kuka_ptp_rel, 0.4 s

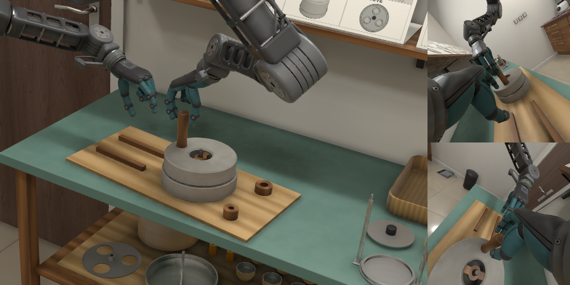R joints 19 44 -63 108 59 -47 -41, 328 -76 173, 1 -1 -100, 7 100 -1, 40, tips 15 19 124, 24 74 125, 7 74 125, -10 40 66. L joints 0 30 -36 88 93 -54 -92, 338 61 142, 0 -42 -91, -2 91 -42, 41, tips 15 -9 124, 15 -85 125, 6 -44 74, -10 -40 66. Torso joints 629. Base. Camera -950 -1010 927, 74 49 -46, 58 -81 8

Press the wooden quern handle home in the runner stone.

R: GRIP(27.4)
R: SET_thumb({thumb_x -0.2, thumb_y 6.7, thumb_z 0.2})
R: SET_index({index_x -0.3, index_y -6.8, index_z -0.1})
R: SET_middle({middle_x -0.2, middle_y -6.9, middle_z 0.1})
L: GRIP(40.5)
